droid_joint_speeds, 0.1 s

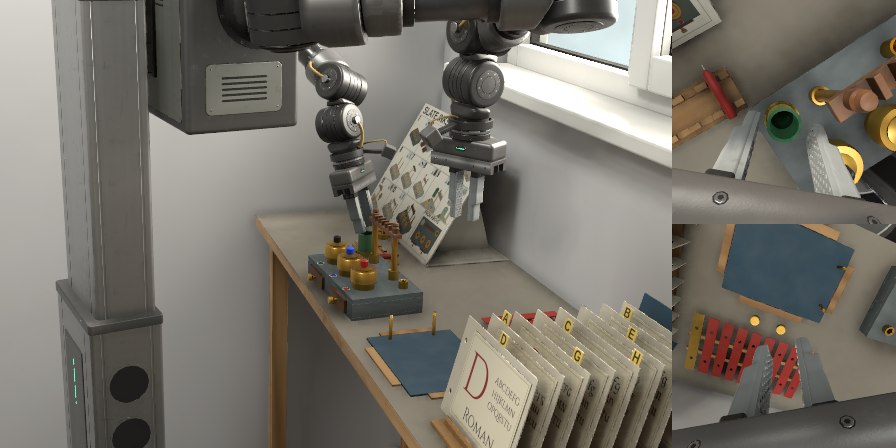R joints 98 36 -113 130 -72 -7 -20, 400 -240 252, 0 0 -100, -37 93 0, 22. L joints 74 34 -113 110 -46 -27 -78, 453 163 107, 18 -24 -95, -80 -60 0, 42. Torso joints 895. Base. Camera -502 -1456 701, 46 84 -30, 88 -47 3

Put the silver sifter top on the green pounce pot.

[0.00, 0.00, 0.00, -0.01, 0.00, 0.00, 0.00, 0.80, 0.02, 0.50, 0.01, 0.06, 0.12, 0.10, -0.24, 0.62, 0.000, 0.000, 0.000, 0.00]
